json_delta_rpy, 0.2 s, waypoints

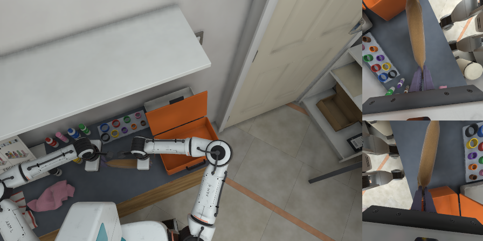R 406 -108 167, 0 0 -100, 99 -16 0, 6. L 440 98 167, 0 -1 -100, -99 16 0, 6. Base. Camera 109 -216 1281, 40 -7 -91, -18 -98 -1

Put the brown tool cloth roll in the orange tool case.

{"right": {"position": {"x": -0.1, "y": -0.2, "z": 0.2}, "rotation": {"roll": 0.0, "pitch": 0.0, "yaw": -0.1}, "grip": 0.03}, "left": {"position": {"x": 0.0, "y": 0.2, "z": 0.1}, "rotation": {"roll": 0.0, "pitch": 0.0, "yaw": -0.1}, "grip": 0.04}, "base": {"forward": 0.0, "left": 0.0, "turn_left": -0.7}}
